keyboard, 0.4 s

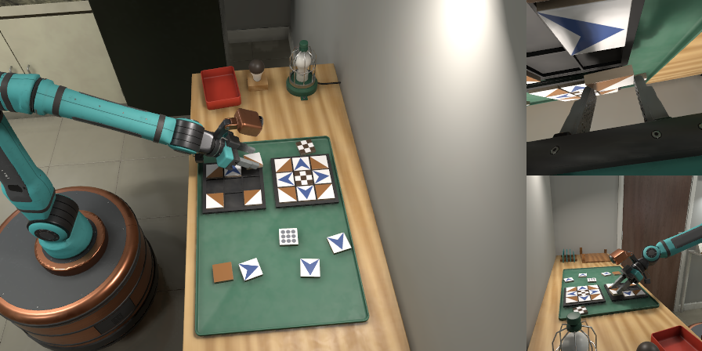R -65 1015 840, 75 63 17, -22 -1 98, 49. Camera 1935, -3 80 61, 100 3 0

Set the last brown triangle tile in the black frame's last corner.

> a6 f7 s6 e5 x6
